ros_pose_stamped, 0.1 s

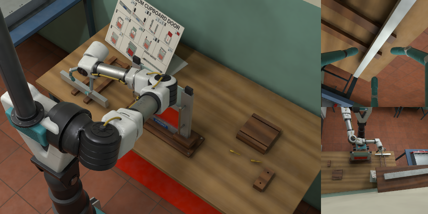R 462 307 104, 4 42 -91, -100 9 0, 78, tips 0 -45 199, 39 23 200, -39 23 199. Base. Camera -401 -690 1569, 51 34 -79, 55 -83 0
pose: {position: {x: 0.4616, y: 0.3066, z: 0.1037}, orientation: {x: -0.659, y: 0.720, z: 0.147, w: 0.160}}
gripper: {position: 0.0779}
thumb: {thumb_x: 0.0000, thumb_y: -0.0453, thumb_z: 0.1994}
index: {index_x: 0.0389, index_y: 0.0226, index_z: 0.1997}
middle: {middle_x: -0.0395, middle_y: 0.0229, middle_z: 0.1992}
base: {forward: 0.0000, left: 0.0000, turn_left: 0.000}

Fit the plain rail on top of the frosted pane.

pose: {position: {x: 0.4640, y: 0.3175, z: 0.0700}, orientation: {x: -0.659, y: 0.720, z: 0.145, w: 0.160}}
gripper: {position: 0.0783}
thumb: {thumb_x: 0.0000, thumb_y: -0.0455, thumb_z: 0.1994}
index: {index_x: 0.0392, index_y: 0.0228, index_z: 0.1998}
middle: {middle_x: -0.0397, middle_y: 0.0231, middle_z: 0.1993}
base: {forward: -0.0001, left: 0.0003, turn_left: 0.000}
